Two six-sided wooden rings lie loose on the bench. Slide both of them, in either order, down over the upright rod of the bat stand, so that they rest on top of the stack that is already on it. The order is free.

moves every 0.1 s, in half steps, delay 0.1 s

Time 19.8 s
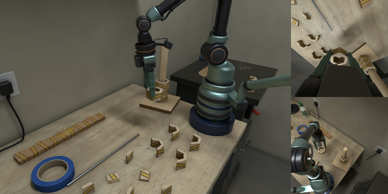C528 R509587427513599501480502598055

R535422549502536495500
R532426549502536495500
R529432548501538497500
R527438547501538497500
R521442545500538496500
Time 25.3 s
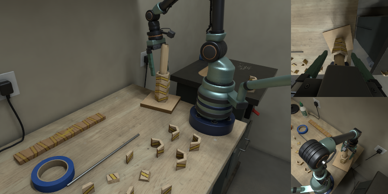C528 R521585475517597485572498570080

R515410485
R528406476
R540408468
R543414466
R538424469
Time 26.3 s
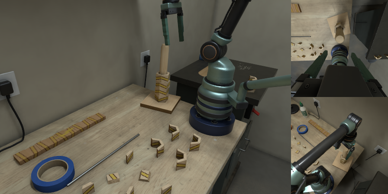C528 R533552464517597485571498570080

hold
hold
hold
hold
hold
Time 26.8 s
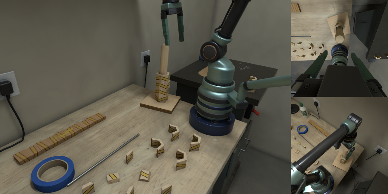C528 R533552464518597485571498570080

hold
hold
hold
hold
hold
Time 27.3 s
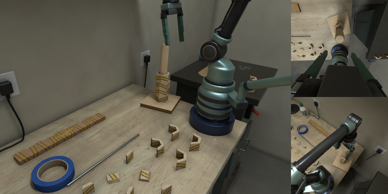C528 R533552464518597485571498570080

done
